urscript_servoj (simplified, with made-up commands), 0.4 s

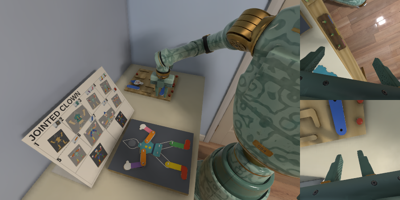R joints -41 45 37 127 93 -113 2, 218 -470 69, 1 1 -100, -65 76 0, 34. L joints 106 32 -111 115 -114 86 -124, 412 119 177, 0 0 -100, 0 100 0, 110. Torso joints 337. Base. Camera 596 7 603, -39 -61 -69, -85 53 1
right: servoj([-0.7089, 0.7898, 0.6457, 2.2246, 1.6301, -1.9672, 0.0383])
right: rq_move(176)
left: servoj([1.8556, 0.5667, -1.9327, 2.0043, -1.9930, 1.5029, -2.1686])
left: rq_move(0)
set_torso([0.337])
set_base([0.000, 0.000, 0.0000])

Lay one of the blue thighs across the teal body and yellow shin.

right: servoj([-0.8031, 0.6307, 0.8462, 2.1313, 1.6336, -1.9652, -0.1874])
left: servoj([1.8578, 0.5661, -1.9322, 2.0048, -1.9926, 1.5047, -2.1685])
set_base([0.000, 0.000, -0.0001])
